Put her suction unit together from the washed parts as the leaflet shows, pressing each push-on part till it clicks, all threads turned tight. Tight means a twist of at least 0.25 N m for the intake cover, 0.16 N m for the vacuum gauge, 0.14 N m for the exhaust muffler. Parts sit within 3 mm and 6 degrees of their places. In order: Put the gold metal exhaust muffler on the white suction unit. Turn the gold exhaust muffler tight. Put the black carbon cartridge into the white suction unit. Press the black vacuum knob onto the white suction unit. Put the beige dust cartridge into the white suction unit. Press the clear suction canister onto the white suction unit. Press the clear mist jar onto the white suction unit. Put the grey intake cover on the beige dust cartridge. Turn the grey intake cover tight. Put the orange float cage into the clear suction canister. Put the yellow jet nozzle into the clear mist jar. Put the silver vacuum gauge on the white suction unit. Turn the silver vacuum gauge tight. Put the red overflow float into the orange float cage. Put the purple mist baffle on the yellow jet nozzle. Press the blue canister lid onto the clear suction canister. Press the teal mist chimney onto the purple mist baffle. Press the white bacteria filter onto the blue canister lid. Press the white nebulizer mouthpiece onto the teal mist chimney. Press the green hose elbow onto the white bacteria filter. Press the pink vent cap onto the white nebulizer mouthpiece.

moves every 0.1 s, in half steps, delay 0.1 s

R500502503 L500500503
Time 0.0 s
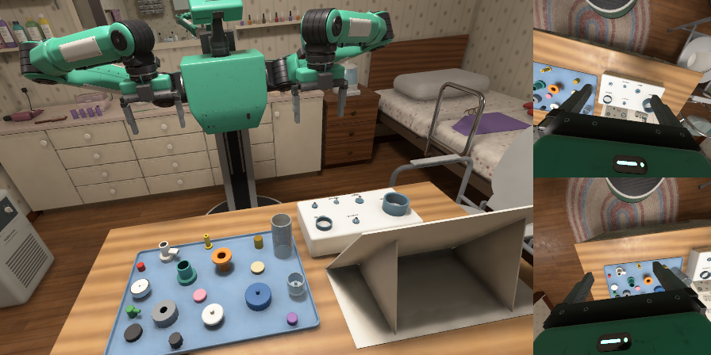C532 R427566423500600500598500519110e342525460 L532570430500600501598500519110e587528503

R500496503 L500496503
R500484503e503482497 L500484503e496484495
R500468503e503466497 L500470503e497466497
R500456503e503456497 L500456503e496454495
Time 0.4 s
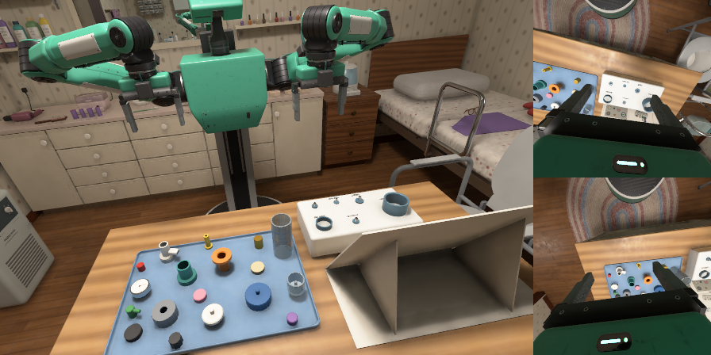C532 R427562422500600500598500519110e342522460 L532566430500600501598500519110e587524503

R500448503e506452498 L500446503e495452497
R500450503e506452498 L500448503e495454497
R500454503e504456499 L500456503e496456495
R500462503e503458497 L500462503e496460495
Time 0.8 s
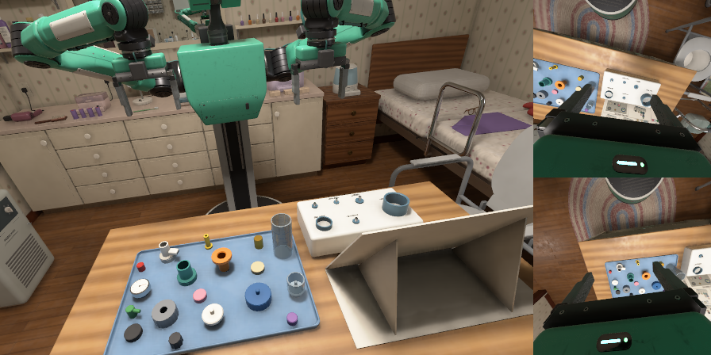C532 R427551423500600500598500519110e343512460 L532555430500600501598500519110e587514504

R498462501e503458497 L498460501e496458495
R498460501e503458497 L498460501e496458495
R500462503e503458497 L500464503e497458497
R500474503e502462496 L500474503e499464496
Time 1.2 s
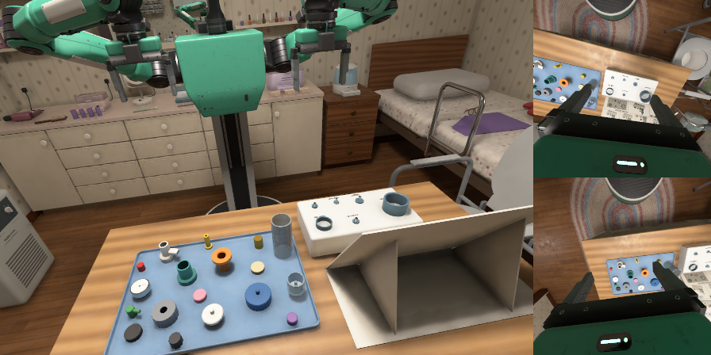C532 R427542423500600500598500519110e342503460 L532546430500600501598500519110e587506503

R500488503
hold
hold
hold
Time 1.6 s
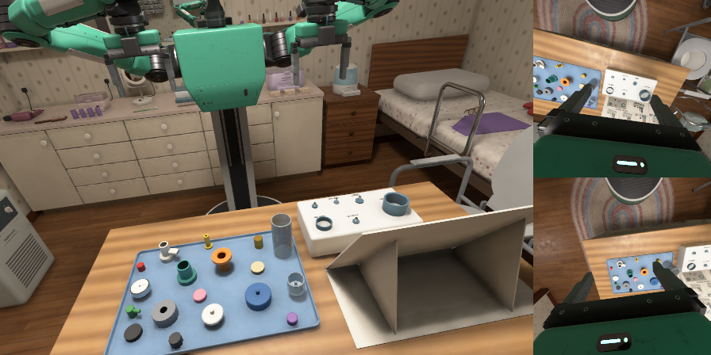C532 R427541422500600500598500519110e342501460 L532545430500600501598500519110e588503503

hold
B501500501
B505504508
L501500502 B513510521
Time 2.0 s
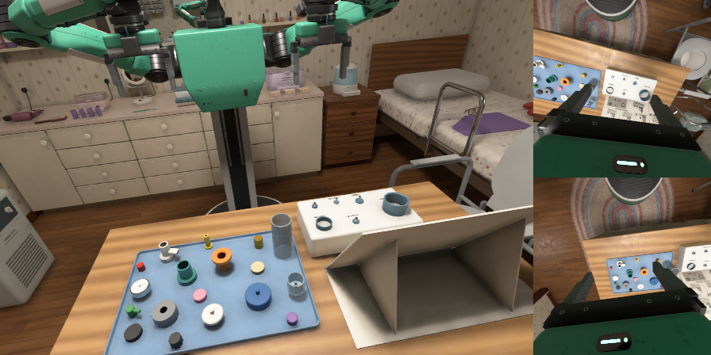C532 R428541422500600500598500520110e344501459 L533544430501600501598499520110e589503504

B522517536
B531523550
B537529561
B540533568
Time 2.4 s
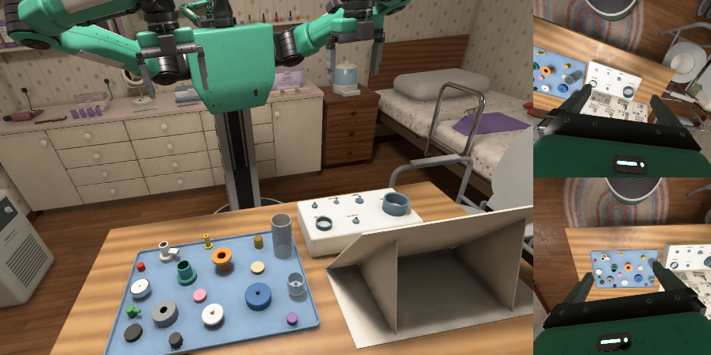C532 R461541410500600500594500534110e372500435 L564545432500600501594499534110e608503514

B542534572
B542533571
B540532568
B536529560
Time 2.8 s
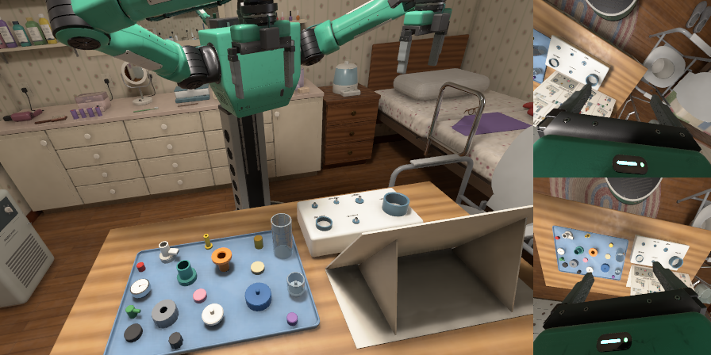C532 R511541402500600500585500553110e418500408 L607545445500600501585500553110e633503534

B530524550
R495500504 B522517536
B512509521
hold
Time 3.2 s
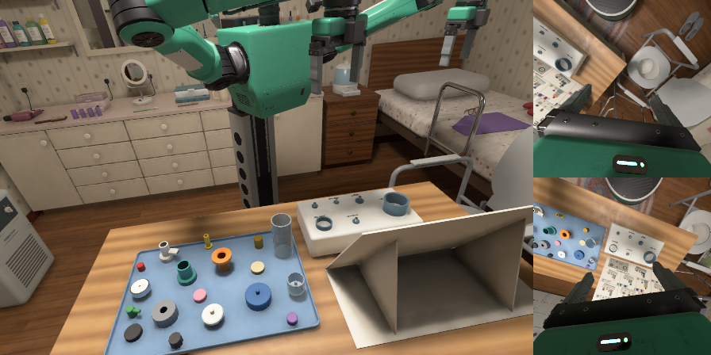C532 R539541402499600500579501562110e445500397 L630545456499600501579500562110e645503547

hold
hold
hold
hold
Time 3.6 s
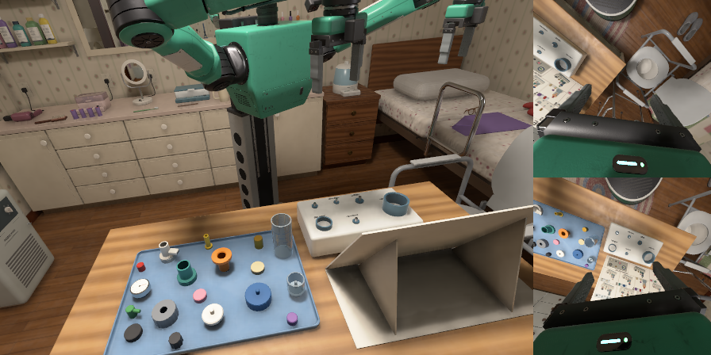C532 R537541402500600500579500562110e446500397 L628544456500600501579499562110e644503547

hold
hold
hold
hold
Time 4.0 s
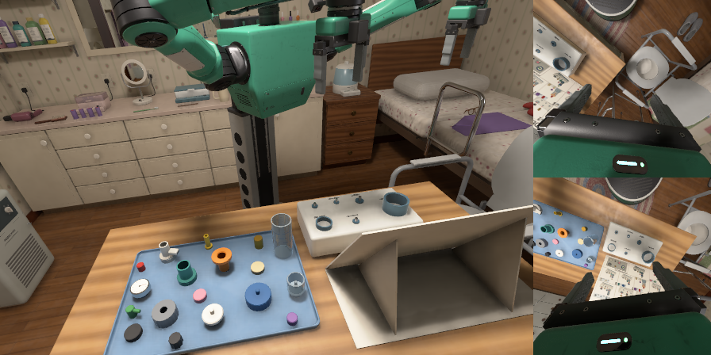C532 R538541402500600500579500562110e446500397 L629545456500600501579500562110e645503547

hold
R500494503500502500500
R495486507500506500500
R482478522500512500500
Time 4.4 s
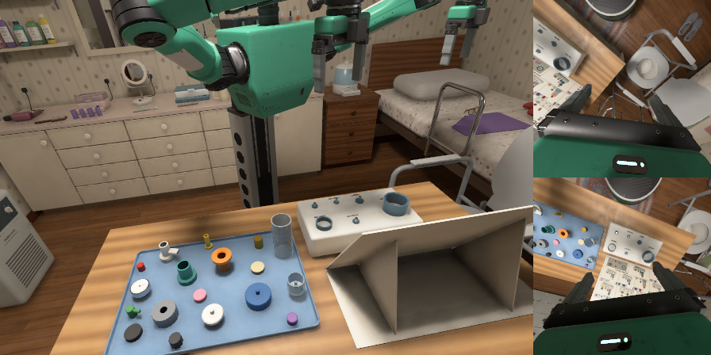C532 R538539402500600500580500560110e445500397 L629545456500600501579500562110e645503547

R463478540500520500494
R439498562500534500500e449492513
R419526575500546500477e427500515
R409556571500554500500e419516514
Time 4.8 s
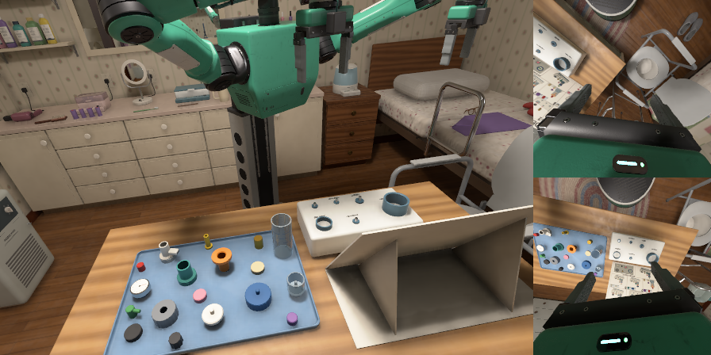C532 R526539414500600499592500540083e434499400 L629545456500600501579500562110e645503547

R406576558500560500471e415532512
R410594534503566500500e416546511
R416604514503568500479
R425608493501568502500
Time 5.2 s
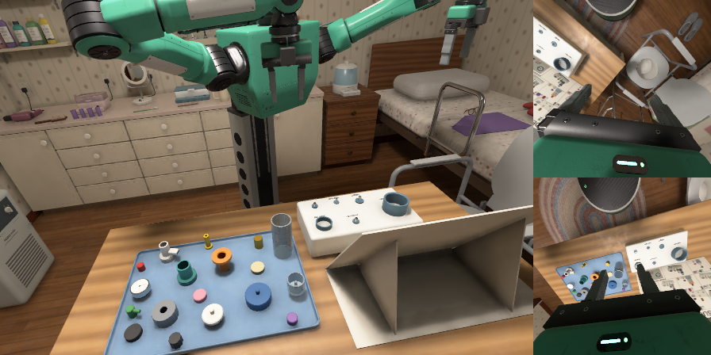C532 R507558421500600500600500494039e416508403 L629545456500600501579500562110e645503547

R436608478501570502500
R446608462500570500500e442564514
R453606451500570500500e449558516
R458606441498568501500e457554514
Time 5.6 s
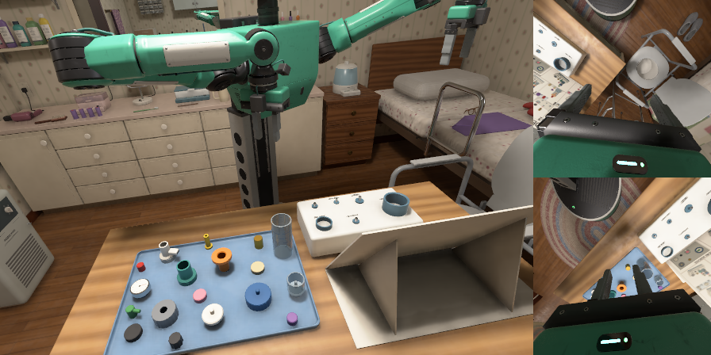C532 R495581413500600501584500445039e402523405 L629545456500600501579500562110e645503547

R463608435498568501500
R469612430498566501500e481550505
R476612429498564501500e493542498
R480614434497558500500e501538494
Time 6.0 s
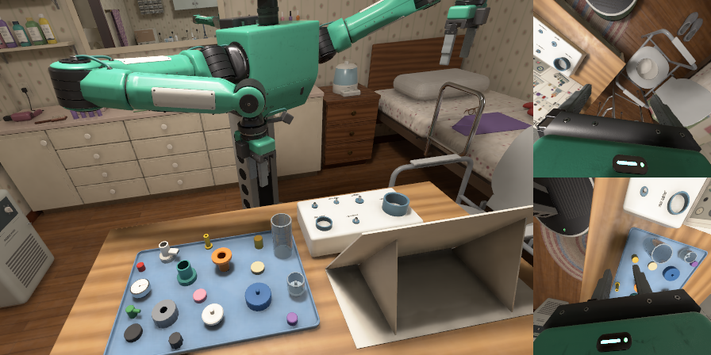C532 R489604399500600501548501412039e397534407 L628545456500600501579499562110e645503547

R483612441497552500500e510532490
R490602459499542498500
R496582475499530498500
R500556490497516500500
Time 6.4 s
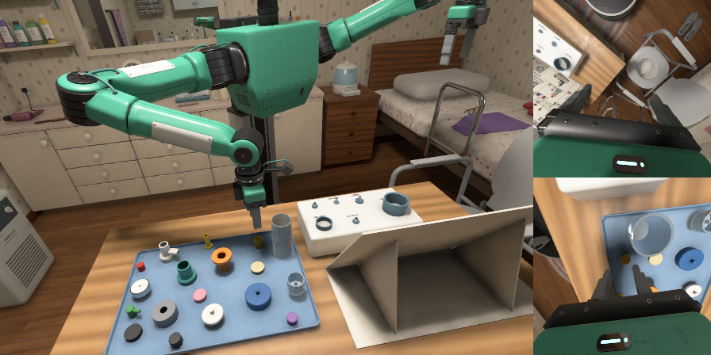C532 R486626389500600501517501402039e400540405 L628545456500600501579499562110e645503547

R500532497497506500500
R503514500
R501504502500500500500
hold
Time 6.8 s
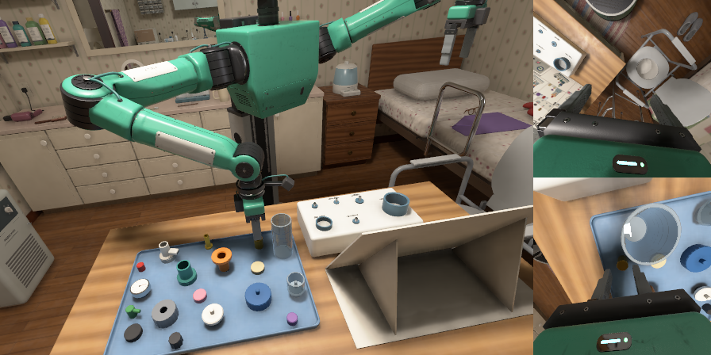C532 R486630388500600500515500401039e401540404 L628545456500600501579499562110e645503547

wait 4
R501500504
hold
hold
hold
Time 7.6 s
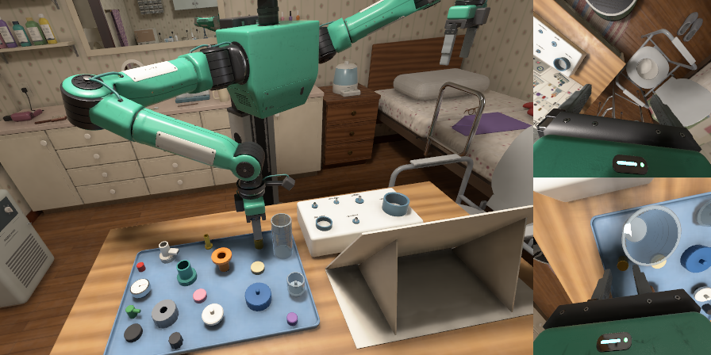C532 R486630389500600500515500401039e401540404 L628545456500600501579499562110e645503547

R500506503
R501514502
R501524502
R500534500e509514492
R498536501e509516492
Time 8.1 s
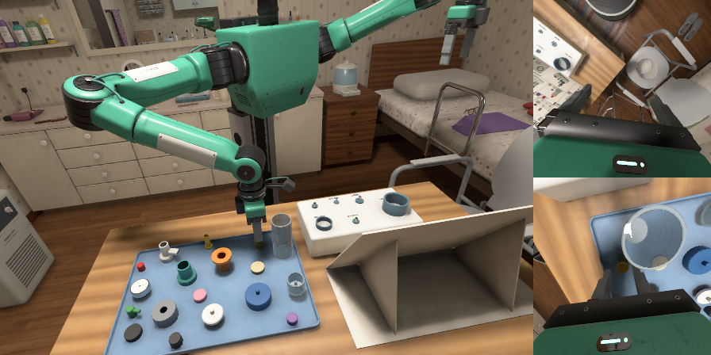C532 R487634389500600500515500401039e403542403 L629545456500600501579499562110e645503547

R500534503
R500524503
R500516503
R500508503
